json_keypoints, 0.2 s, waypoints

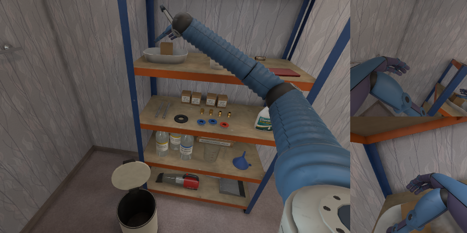R 909 -558 1265, 83 22 -51, 34 -92 16, 103, tips 15 -18 141, 23 100 142, 6 100 142, -10 100 137. L 773 52 1414, 15 -93 -34, -99 -12 -12, 116, tips 15 27 139, 23 -111 142, 6 -111 142, -11 -111 137. Camera 93 -55 1406, 67 -49 -56, -58 -82 3
{"right": {"points": [809.5, -583.7, 1326.9, 887.9, -501.0, 1255.1, 930.1, -614.2, 1275.2], "thumb": [15.1, -17.5, 141.0], "index": [23.0, 99.8, 142.4], "middle": [5.9, 100.2, 142.1], "ring": [-10.5, 100.5, 137.1]}, "left": {"points": [754.9, 163.6, 1454.5, 706.2, 44.3, 1405.3, 840.4, 60.2, 1422.2], "thumb": [15.1, 26.8, 138.8], "index": [23.1, -110.9, 142.2], "middle": [6.0, -110.8, 142.1], "ring": [-10.6, -111.5, 137.5]}}

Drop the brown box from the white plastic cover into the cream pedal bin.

{"right": {"points": [809.6, -609.1, 1284.1, 878.3, -517.7, 1212.8, 933.7, -624.9, 1234.0], "thumb": [15.1, -17.7, 140.9], "index": [22.9, 100.7, 142.2], "middle": [6.0, 101.2, 142.1], "ring": [-10.8, 100.5, 137.1]}, "left": {"points": [754.6, 163.9, 1454.3, 706.0, 44.5, 1405.2, 840.2, 60.5, 1422.2]}}
